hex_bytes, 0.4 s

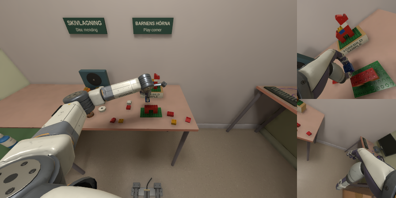R 488 231 86, 0 100 0, 40 0 92, 96, tips 15 -12 123, 21 106 124, 4 106 125, -13 107 122, -28 104 102. L -8 451 557, 0 100 1, 9 1 -100, 25, tips 15 -27 124, 23 -67 125, 7 -67 125, -10 -42 56, -22 -41 51. Base. Head 23 39. Camera 555, 0 63 78, 100 0 0

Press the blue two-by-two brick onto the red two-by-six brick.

8008008008008008000008008008008008008008008008008008008008008008008DF9708707F58038B6E3E8008008008008008008008008007FD7F27F1800800800800800800800800
